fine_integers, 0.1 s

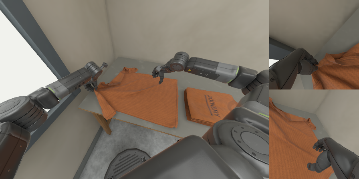R 449 -390 148, -1 0 -100, 100 -4 -1, 55, tips 15 12 124, 21 82 125, 4 82 125, -13 83 122, -28 85 110. L 614 30 77, -8 -5 -100, -81 -58 9, 0, tips 14 -40 125, 22 -52 126, 4 -52 126, -12 -48 122, -28 -49 109. Base. Head -25 46. Camera 87 -37 575, 60 -29 -75, -42 -91 2
44861,-38987,14802,-22646,-21745,106,5542,1503,1183,12432,2082,8230,12542,413,8219,12496,-1273,8302,12190,-2768,8515,10952,61410,2963,7717,27198,-14014,-682,0,1386,-3985,12509,2248,-5223,12627,378,-5228,12598,-1242,-4752,12188,-2758,-4909,10923,0,0,0,-4362,8040

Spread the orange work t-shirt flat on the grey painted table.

44839,-39009,14802,-22646,-21743,107,5584,1526,1153,12422,2081,8271,12542,409,8244,12474,-1276,8253,12188,-2780,8588,10953,61837,3806,6395,27182,-13858,-691,18,1916,-7327,10887,1930,-3296,11707,468,-4238,12097,-1237,-4779,12174,-2750,-4906,10923,-2,2,0,-4384,8042
